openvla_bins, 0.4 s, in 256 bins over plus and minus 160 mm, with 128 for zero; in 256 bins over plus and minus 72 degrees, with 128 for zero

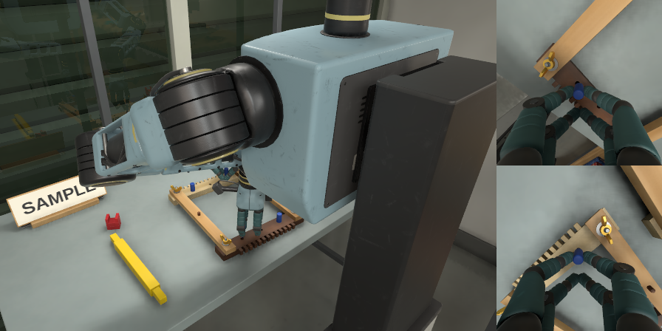R -70 25 1133, -1 86 50, 99 7 -9, 10, tips 19 -14 131, 19 12 131, -19 5 131, -19 -7 131. L 6 157 905, -2 87 49, 12 -48 87, 9, tips 19 12 131, 19 -14 131, -19 -5 131, -19 7 131. Base. Camera 641, 1 -86 -50

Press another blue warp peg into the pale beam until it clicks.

128 129 129 128 128 128 0 128 128 128 128 128 128 128 128 128 128 128 128 128 132 130 128 128 128 0 128 128 128 128 128 128 128 128 128 128 128 128 128 128 128
